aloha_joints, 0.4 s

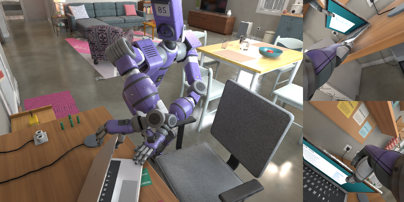R joints -9 130 0 92 -98 102 -36, 353 -603 937, -34 -41 -85, -51 -67 53, 38, tips 16 12 125, 20 65 126, 4 64 125, -13 65 122. L joints 85 -21 -97 61 -146 25 -155, 360 -391 713, 8 -34 -94, -20 91 -35, 32, tips 55 -104 75, 28 -145 94, 6 -156 98, -17 -146 95. Torso joints 335. Camera 865 -850 1472, -62 59 -52, 68 74 3
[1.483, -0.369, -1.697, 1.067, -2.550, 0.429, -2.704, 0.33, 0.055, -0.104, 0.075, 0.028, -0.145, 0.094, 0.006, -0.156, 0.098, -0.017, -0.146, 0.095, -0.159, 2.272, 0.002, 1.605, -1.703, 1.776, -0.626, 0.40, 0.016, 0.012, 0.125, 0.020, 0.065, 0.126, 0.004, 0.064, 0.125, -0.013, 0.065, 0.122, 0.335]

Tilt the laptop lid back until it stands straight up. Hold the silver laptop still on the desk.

[1.507, -0.405, -1.748, 0.990, -2.434, 0.483, -2.739, 0.17, 0.055, -0.104, 0.075, 0.026, -0.126, 0.112, 0.003, -0.131, 0.120, -0.018, -0.128, 0.110, 0.208, 2.174, -0.264, 1.662, -1.742, 1.650, -0.748, 0.00, 0.014, 0.051, 0.116, 0.021, 0.065, 0.126, 0.004, 0.065, 0.125, -0.013, 0.065, 0.122, 0.334]
